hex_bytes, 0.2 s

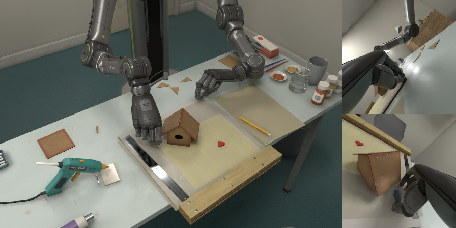R -61 798 747, 0 100 -1, 30 -1 -95, 16, tips 20 32 128, 20 80 129, 8 51 89, -12 48 79, -26 47 71. L 117 796 971, -57 70 -42, 77 64 1, 0, tips 17 -57 145, 28 -63 150, 8 -64 151, -12 -49 74, -26 -47 67. Camera 1557, 0 68 74, 100 0 0

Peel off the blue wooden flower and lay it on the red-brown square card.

7FE7FF800800800801DBB8008008008008008008008008008008008008008008008007FF801800800800FF2800800800800800800800800800800800800800800800
